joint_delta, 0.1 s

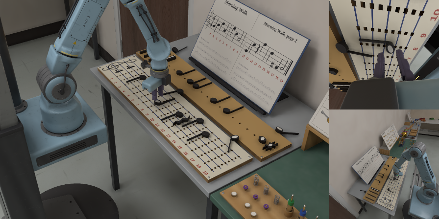R joints 6 26 -11 132 4 26 39, 417 -93 40, 0 -1 -100, -95 -33 0, 25. Torso joints 435. Base. Camera -312 -1283 1038, 42 67 -61, 84 -54 -1

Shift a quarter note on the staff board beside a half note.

R478505485456488547519503 B500500500
